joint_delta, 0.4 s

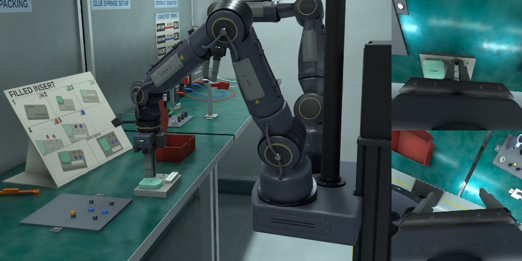R joints 2 8 6 84 -16 82 -32, 449 -268 1077, 14 10 -98, 60 -80 0, 110. L joints 4 16 0 110 -25 55 19, 408 271 882, 0 0 -100, 15 -99 0, 10. Torso joints 430. Base. Camera -254 1451 1321, 39 -89 -23, -92 -40 -3

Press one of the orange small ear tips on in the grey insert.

R500500500499500501500500 L500501499501500498500498 B500500500
